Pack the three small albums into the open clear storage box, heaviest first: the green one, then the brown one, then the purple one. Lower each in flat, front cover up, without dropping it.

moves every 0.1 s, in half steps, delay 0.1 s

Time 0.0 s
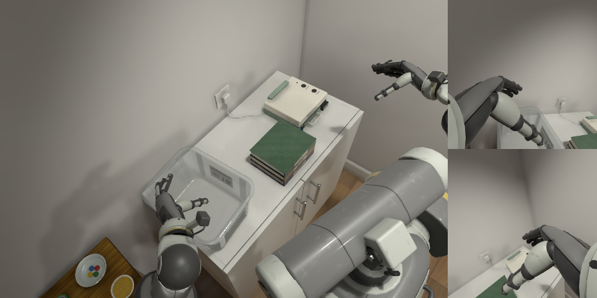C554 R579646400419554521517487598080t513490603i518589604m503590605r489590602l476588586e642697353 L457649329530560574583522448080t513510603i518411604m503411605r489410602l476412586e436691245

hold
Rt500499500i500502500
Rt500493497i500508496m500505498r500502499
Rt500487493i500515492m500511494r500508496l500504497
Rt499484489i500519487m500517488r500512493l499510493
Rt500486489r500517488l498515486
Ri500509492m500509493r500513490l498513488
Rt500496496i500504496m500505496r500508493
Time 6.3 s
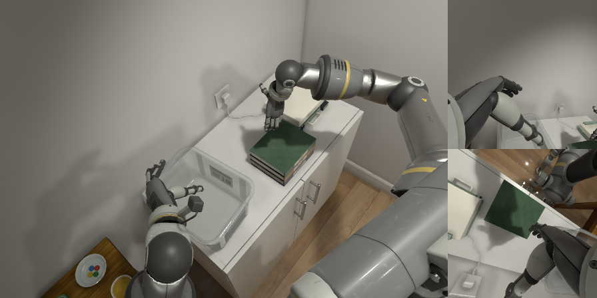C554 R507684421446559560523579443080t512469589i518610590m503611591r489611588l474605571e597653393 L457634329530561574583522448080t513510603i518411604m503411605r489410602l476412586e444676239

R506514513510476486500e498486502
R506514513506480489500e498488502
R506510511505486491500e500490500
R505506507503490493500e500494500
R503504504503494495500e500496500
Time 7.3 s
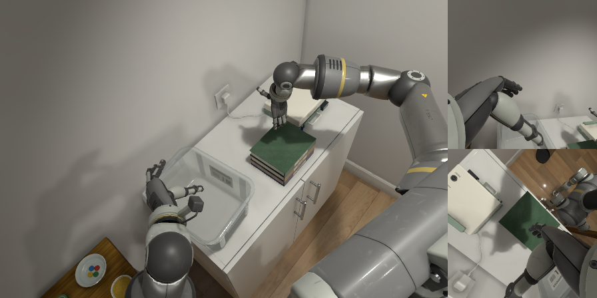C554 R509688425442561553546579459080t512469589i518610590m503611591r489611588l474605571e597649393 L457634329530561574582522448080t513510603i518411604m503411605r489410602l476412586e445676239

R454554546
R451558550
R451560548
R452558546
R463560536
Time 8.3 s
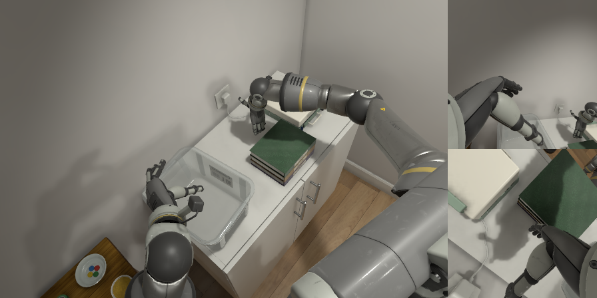C554 R492717442442562553546579459080t512469589i518610590m503611591r489611588l474605571e573661391 L457634329530561574582522448080t513510603i518411604m503411605r489410602l476412586e445676239

R532498473
R534498470e548490507
R532496471
R530494473
R520490485m501502499
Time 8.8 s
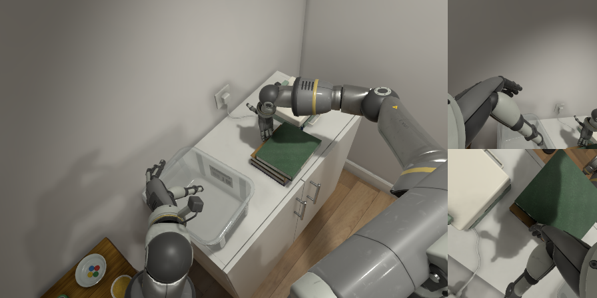C554 R500717435442561553546579459080t512469589i518610590m503610591r489611588l474605571e584660392 L457634329530561574582522448080t513510603i518411604m503411605r489410602l476412586e444676239

R507484495
R496466503m500502499
R491452505
R495462505m500499500
hold
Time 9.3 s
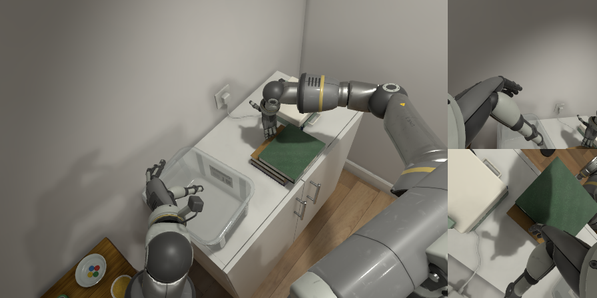C554 R502711434442562553546579459080t512469589i518610590m504612590r489611588l474605571e587658393 L457634329530561574582522448080t513510603i518411604m503411605r489410602l476412586e444676240

R500500500
hold
R501500496t500502502i500498502m500499502r500497502l501498503
R519500479500500502500t500505505i500495505m500495505r500494505l502495505
R539502462t500508507i500492507m500492507r500491507l502493508
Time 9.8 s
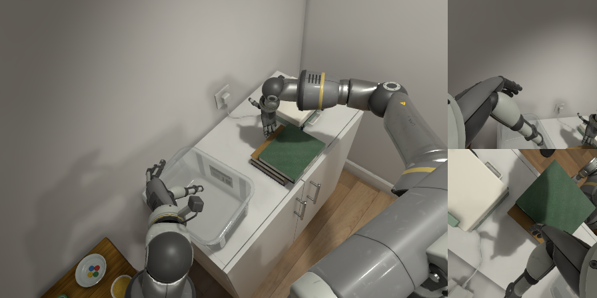C554 R502709433442562553546579459080t512469589i518610590m504610591r489611588l474604571e587657393 L457634329530561574582522448080t513510603i518411604m503411605r489410602l476412586e444676240

R558502442503500504500t500510508i500490508m500489508r500489508l501492508
R568502431505500503500t500508505i500489507m500489507r500489507l501491508
R574504426503502504500t500506504i500489507m500489507r500489507l501490508
R572504426503502504500t500505502i500489505m500489505r500489505l500491506
R571504424503502504500t500505502i500489504m500489503r500489503l500492505
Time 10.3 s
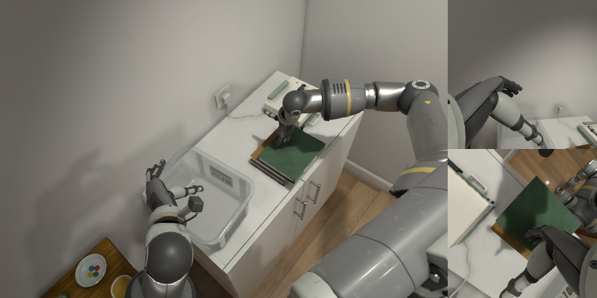C554 R515709420440559555544581461080t512480598i518597600m504597601r489597598l476593582e606656390 L457634329530561574582522448080t513510603i518411604m503411605r489410602l476412586e444676240

R573502424503500504500t500506503i500488502m500489501r500489501l500492504
R573502424503500504500t500507503i500491500m500490500r500489500
R572506426503502504500t500508503i500493499m500494500r500496500l500498501
R563522434505502505500t500509502i500498499m500495500r500496500l500499501
R554542445507500509500t500509501i500499500l500497501
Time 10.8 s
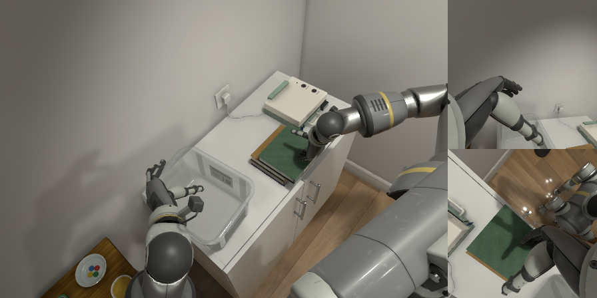C554 R536710398439554558539584463075t512491603i517577605m504580605r489579602l476581589e626650383 L457634329530561574582522448080t513510603i518411604m503411605r489410602l476412586e444676240

R537564464510500511500
R521576481512500510500t500505500
R509574491510500511500i500498500m500499500
R505558493507500509500t501510501i500494500m500497500
R503532495t500502500i500499500m500499500
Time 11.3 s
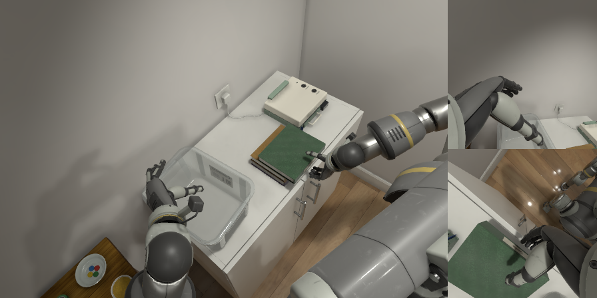C554 R544726390435543562531590470063t512501604i517576605m504577605r490577602l477575592e632652380 L457634329530561574582522448080t513510603i518411604m503411605r489410602l476412586e444676240

R504512497i500502500
hold
hold
R490500516502498502500t500501500i500498500m500498500r500499500l500499500
R481502531503496504500t500505500i500495500m500495500r500495500l500496500
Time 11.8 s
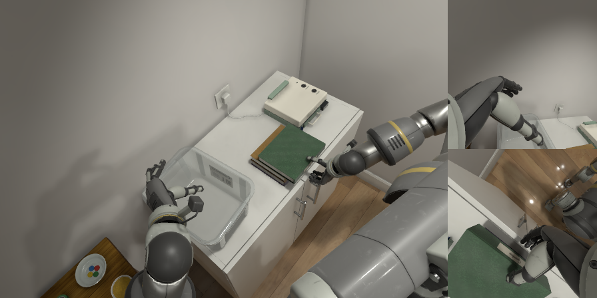C554 R545730389434541563530591472060t512503604i517576605m504575605r490577602l477575592e631654380 L457634329530561574582522448080t513510603i518411604m503411605r489410602l476412586e444676240

R477504536503496504500i500495500l500496500
R481502531503498504500t500505500i500495500m500495500r500495500l499499499
R489500520502498502500t500504500i500495500m500495500r500495500l499502499
Rt500504500i500495500m500495500r500495500l499503498
Rt500504500i500495500m499495500r500495500l499507498
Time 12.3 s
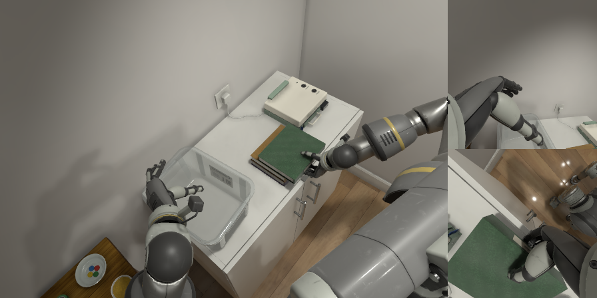C554 R541730396432538562528593474049t512508605i517570605m504570605r490571602l478568593e629655381 L457634329530561574582522448080t513510603i518411604m503411605r489410602l476412586e444676240

Rt500504500i500495500m499495500r500495500
Rt500504500i500495500m500495500r500495500
Rt500504500i500495500m500495500r500495500
Rt500499500i500495500m500495500r500495500
Ri500495500m500495500r500495500
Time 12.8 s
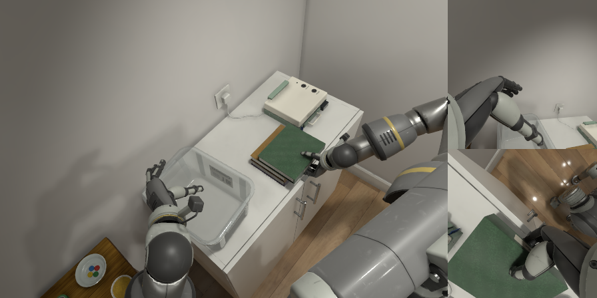C554 R540730397431538562528593475035t512513605i517561605m503561605r490563602l477572593e629655381 L457634329530561574582522448080t513510603i518411604m503411605r489410602l476412586e444676240

Ri500495500m500495500r500495500
Rt501508499i500498499m500500499r500494500
Rt502521496i500493498m500498499r500497499
Rt503532491i500487496m500494498r500495499l500502500
Rt503533489i500485495m500492497r500494498
Rt503532489i499483494m501490496
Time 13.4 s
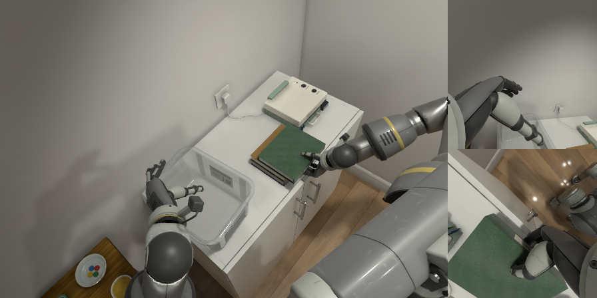C554 R540730397431537562528593475028t513517604i518557605m503558605r489558603l477573592e629655381 L457634329530561574582522448080t513510603i518411604m503411605r489410602l476412586e444676240

R500498500500500502500i499482494m501489496
R500478498505500505500m501490497l500499500
R496452499510500511500m500490497
R477434495510500513500
R454426493510498511500e485492508
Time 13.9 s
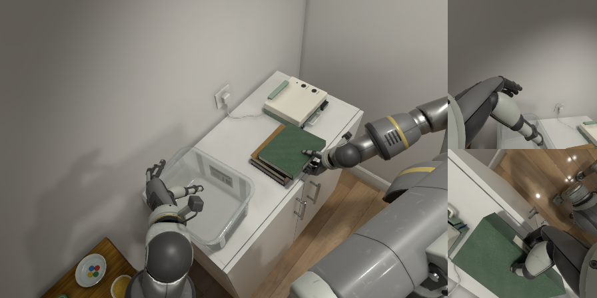C554 R540724396429531564523595479025t514518604i518556605m503556605r489556602l477573592e631653380 L457634329530561574582522448080t513510603i518411604m503411605r489410602l476412586e444676240

R434426490507498507500
R424426490505498505500
R419430486503498504500t500530489r501496499l500499500
R417432485503496504500
R413440477503496504500
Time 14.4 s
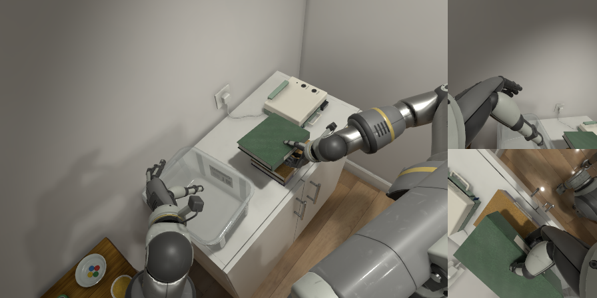C554 R523706394427525564519597483025t515518604i518556605m503556604r489556602l477572592e622655385 L457634329530561574583522448080t513510603i518411604m503411605r489410602l476412586e445676239

R413446471505496503500
R409458463505496503500e398516524
R409468460503496504500
R407478452503496504500t499530489l500499500
R409486447503496504500
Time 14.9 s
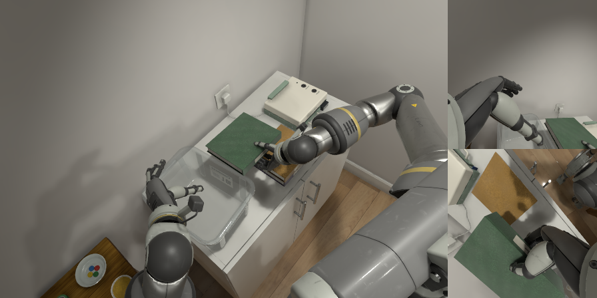C554 R499694385424523561518597486025t514518604i518556605m503556604r490556602l477572592e597659391 L457634329530561574583522448080t513510603i518411604m503411605r489410602l476412586e445676239

R410494443503494504500
R412498443502494502500
R412498441502494502500
R412498441
R412498441500496502500
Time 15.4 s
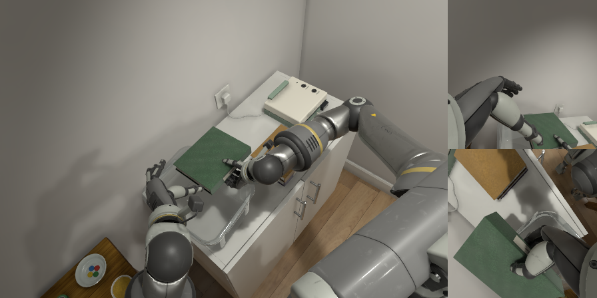C554 R475692371421521558518598488025t514518604i518556605m503556604r490556602l477571592e568664389 L457634329530561574583522448080t513510603i518411604m503411605r489410602l476412586e445676239

R419498446500494502500
R434498456
R455498469t499530489
R477498483502498502500
hold
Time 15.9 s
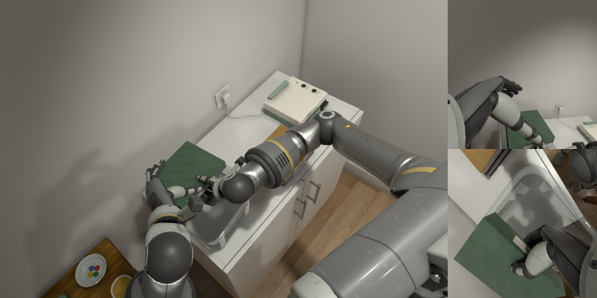C554 R455692357419521555518598489025t513518604i517556605m503556605r490556602l477571592e547666380 L457634329530561574583522448080t513510603i518411604m503411605r489410602l476412586e445676239

hold
hold
R500528498502500502500
R501558496504500501500
R501576494
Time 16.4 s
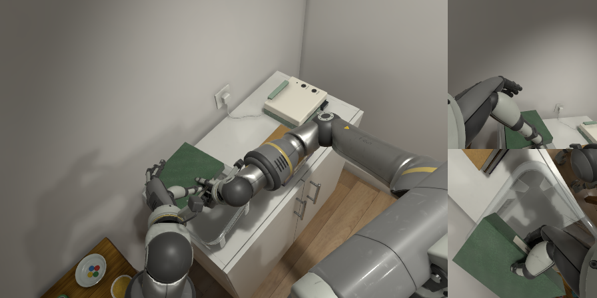C554 R455694357419520555517598490025t513518604i518556605m503556605r490556602l477571592e546667379 L457634329530561574582522448080t513510603i518411604m503411605r489410602l476412586e445676239

R499576496502498500500
R500576498499498494500
R500572500494500489500
R498568500489500483500
R498566500487500482500
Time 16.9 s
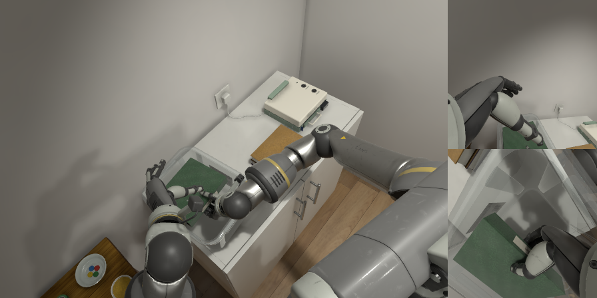C554 R455717357420527554524596488025t512518604i518556605m503556605r490556602l477571592e547675376 L457634329530561574582522448080t513510603i518411604m503411605r489410602l476412586e445676239

R498560500485500480500
R500554500485500480500
R500542500487500484500
R500532500490500489500
R500516500495500495500
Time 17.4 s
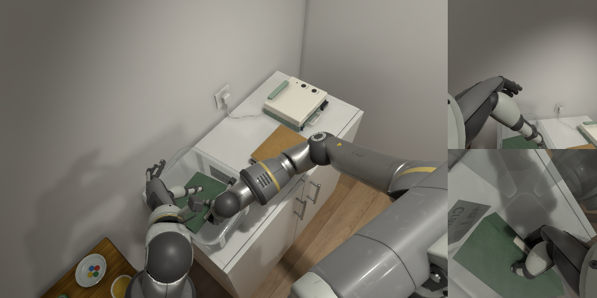C554 R455732357427547549540588476025t512518604i517556605m503556605r490557602l477571592e544679372 L457634329530561574582522448080t513510603i518411604m503411605r489410602l476412586e445676239

hold
hold
hold
R500510500495502495500t499523493i500488497m501493498r500496499
R502520500492502489500t499508498i500496499m500498499r500499500
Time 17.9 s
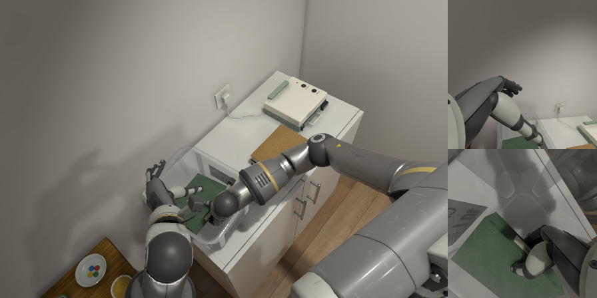C554 R455734357428549549542587474025t512518604i518556605m503556605r490557602l477571592e544680371 L457634329530561574582522448080t513510603i518411604m503411605r489410602l476412586e445676239

R504526499490502485500t500499500i499500500m499500500r501500500
R502524500488504486500i500500499m500500499r500500499l500501500
R500520500488504486500i500500499m500500499r500500499l500502500
R500516500488504486500t500501500l500502500
R496510503488504486500t501500500i500501500m500502500r500502500l501500500
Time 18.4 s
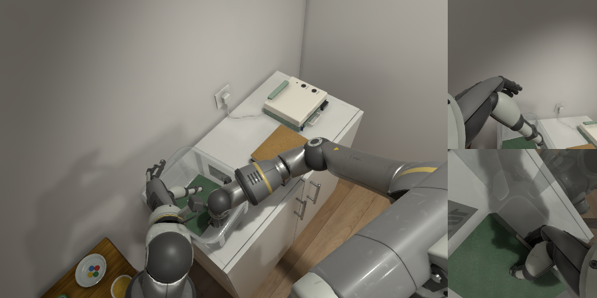C554 R455739356435561546550579466033t512514604i518560605m503559605r490559603l477572592e541681369 L457634329530561574582522448080t513510603i518411604m503411605r489410602l476412586e445676239

R493504505490502485500t501497500i500504501m500506500r500506500l500506498
R495496505492502489500t501496500i500509501m501511500r500510499l500509497
R502492500t501493500i500512500m501512500r500512499l499511496
R506488497t501490500i500514499m500511500r500511499l500509496
R507488495t500490500i499515498m500509500r500510500l500509495
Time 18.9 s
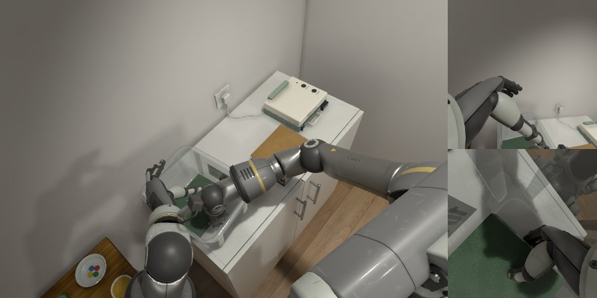C554 R455740356442569543556572459053t513507604i518574606m504571605r489572602l476583589e538680367 L457634329530561574583522448080t513510603i518411604m503411605r489410602l476412586e445676239

R505488495t500491500i499515498m500509500r500511500l500509494
R505488495t500491500i499516496m500510500r500509499l500507495
R506492497t500491499i500514495m500511500r500514499l500508493
R504490497t500490497i500516492m500513497r500515497l499511490
R500464500t500490496i501516491m500513495r500512496l497512488
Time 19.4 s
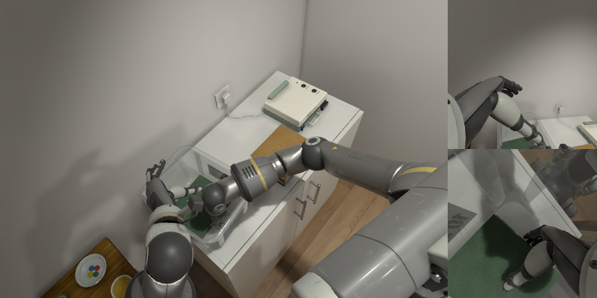C554 R456737356442570543556572459080t513492604i517593603m503589605r489592601l477594582e539679368 L457634329530561574582522448080t513510603i518411604m503411605r489410602l476412586e445676239

R496432503t498489495i501513491m500513493r500506495l498508491
R494408503t499489493m500510493r500503496
R494396503t498489493i500505495m500508493r500505495
R495390505t498490491i500504494m500508492r500507495l499503497e489442520
R497388507t502493494i500502497r500508494
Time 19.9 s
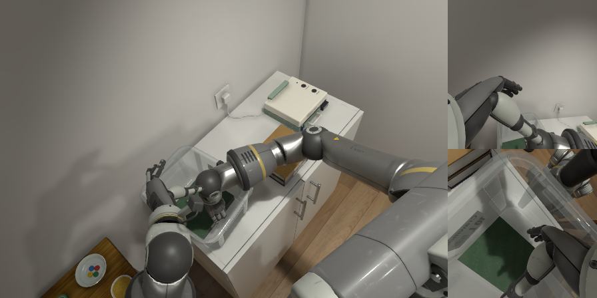C554 R456716356442570542556572459080t511475595i518607594m503606595r489603594l475602574e538671372 L457634329530561574582522448080t513510603i518411604m503411605r489410602l476412586e445676239

R504390514i500502496m500504497r500507494l499503496
R512398524t502498498i500501498
R530418550502502502500t500499498
R548442572503504504500
R560470584503504504500
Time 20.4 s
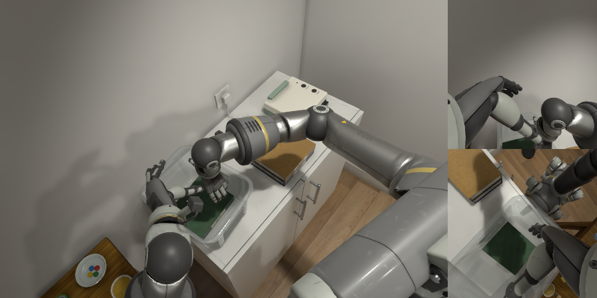C554 R458692362442569543556572459080t513469590i518610590m503611591r489611587l475604572e540657378 L457634329530560574582522448080t513510603i518411604m503411605r489410602l476412586e445676239

R564490587
R564500589502504502500
R565502591503504504500
R567504591503504504500
R566508589502504502500
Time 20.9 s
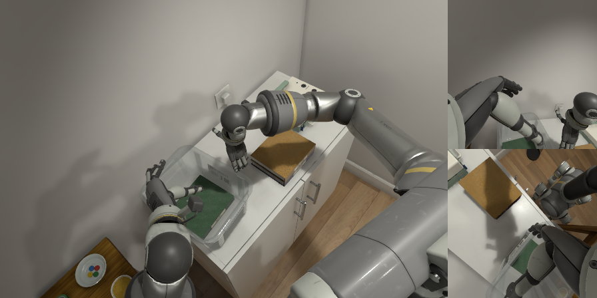C554 R477688388441566547552575459080t513469589i518610590m503611591r489611587l475604572e560656389 L457634329530561574582522448080t513510603i518411604m503411605r489410602l476412586e445676239

R564516587502504502500
R564524587503504504500
R564530587503504504500
R564536585502504502500e567500504
R562540584502504502500
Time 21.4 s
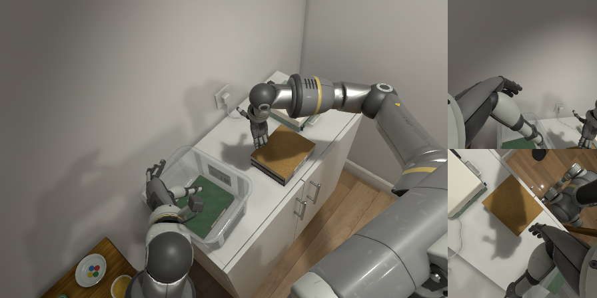C554 R494694411441564550548577459080t513469589i518610590m503611591r489611587l475604572e581657392 L457634329530561574582522448080t513510603i518411604m503411605r489410602l476412586e444676239

R559542580502504502500
R549534565502502502500
R536526549502502502500
R520514525
hold
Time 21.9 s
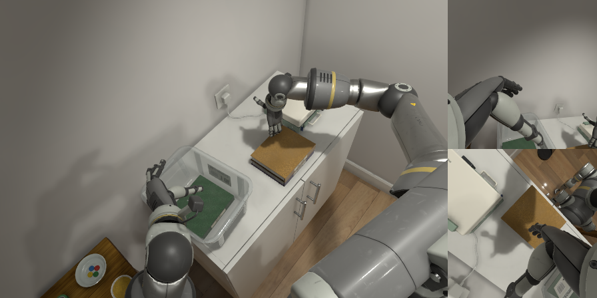C554 R506702428442562552546579459080t513469589i518610590m503611591r489611587l475604572e593658392 L457634329530561574582522448080t513510603i518411604m503411605r489410602l476412586e445676239

R500500500
hold
R496502503
R480516517
R463534534
R450550546
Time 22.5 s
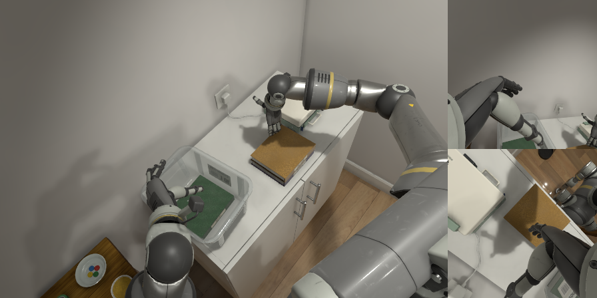C554 R504705431442562553546579459080t513469589i518610590m503611591r489611587l475604572e592659392 L457633329530561574582522448080t513510603i518411604m503411605r489410602l476412586e445676239

R449554550
R458556541
R470558529
R486558514
R498550502
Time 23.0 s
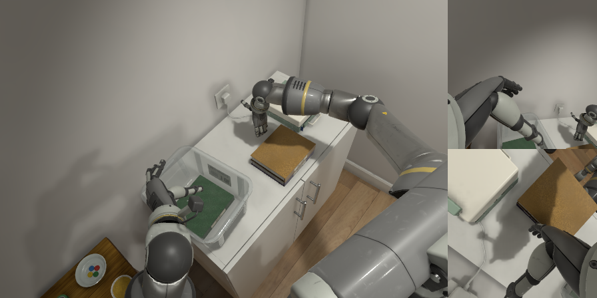C554 R494720442442562553546578458080t513469589i518610590m503611591r489611587l475604572e574665390 L457634329530561574583522448080t513510603i518411604m503411605r489410602l476412586e445676239

R514532488
R525512478
R532502473
R534498470500502500500e550492506
R534496470
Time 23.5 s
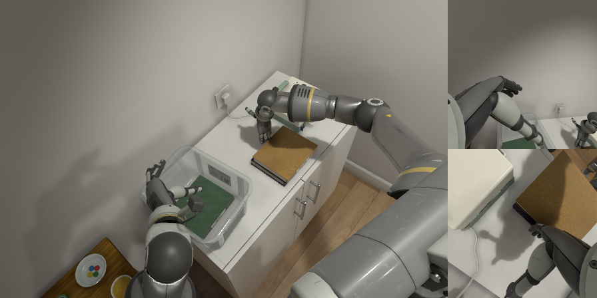C554 R498725438442561553546579459080t513469589i518610590m503609592r489611587l475604572e579668389 L457634329530561574582522448080t513510603i518411604m503411605r489410602l476412586e445676239

R530494473m500502498
R520492483m500503498
R507482495
R496464503
R493452505
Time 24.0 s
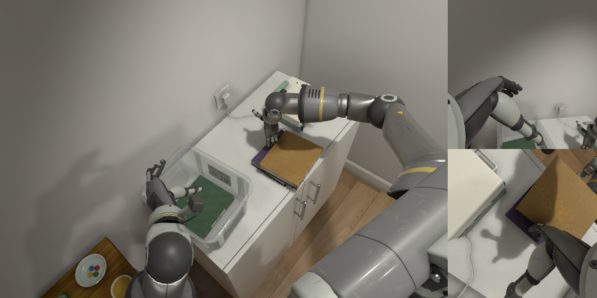C554 R504723433442562554545579458080t513469589i518610590m503611591r489611587l475604572e588666390 L457634329530561574582522448080t513510603i518411604m503411605r489410602l476412586e444676239

R495464505m500499500
hold
hold
hold
R519500481500498502500t500501502i500499501m500498502r500498502l501498503
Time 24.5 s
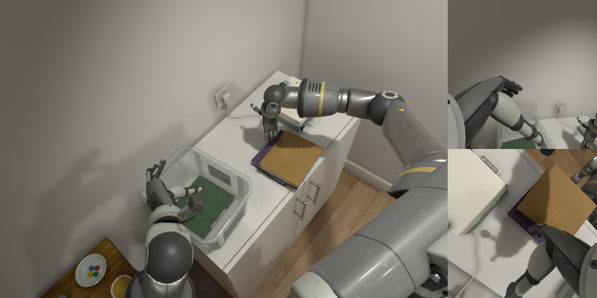C554 R503716433442562553545579458080t512469589i518610590m503611590r489611587l475604571e587664391 L457634329530561574582522448080t513510603i518411604m503411605r489410602l476412586e445676239

R542502459500496502500t500505505i500495504m500495505r500495505l502495506
R564502444503494504500t500508507i500492507m500492507r500492507l502492508
R573502434503492504500t500510508i500490508m500490508r500490508l501491508
R576502430503492504500t500508506i500489508m500489508r500489507l500491508
R576504428503492504500t500506504i500489507m500489507r500489507l500491507
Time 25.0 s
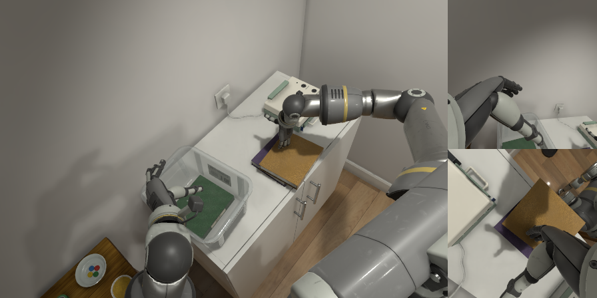C554 R517717421438559552545581462080t512478597i518601598m503601599r489602596l476594581e603662390 L457634329530561574582522448080t513510603i518411604m503411605r489410602l476412586e444676239

R578504427503492504500t500505502i500489506m500489505r500489505l500491506
R578502429503490504500t500505502i500489504m500489502r500489503l501491505
R576502430503490506500t500507503i500489502m500489501r500489501l501492504
R574506430503492506500t500507504i500490501m500489501r500490501l500496502
R569522435505494505500t500508503i500495500m500494500r500494500l500498501
